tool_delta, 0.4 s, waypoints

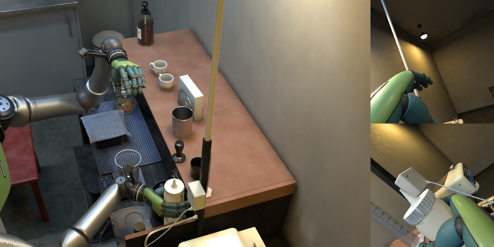R 39 1181 941, 97 2 24, 24 -7 -97, 51, tips 15 7 124, 21 76 125, 4 71 125, -12 71 122, -27 93 108. L -150 851 1052, 18 60 -78, -39 77 50, 91, tips 15 6 124, 21 -100 126, 4 -101 125, -12 -100 122, -28 -100 105. Camera 2243, 2 67 74, 100 -3 0

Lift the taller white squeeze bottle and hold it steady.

R500500500500500500496t500500500i500500500m500492500r500492500l500500500 L504484530481499527490t500494501i500504500m500505500r500503500l500503501
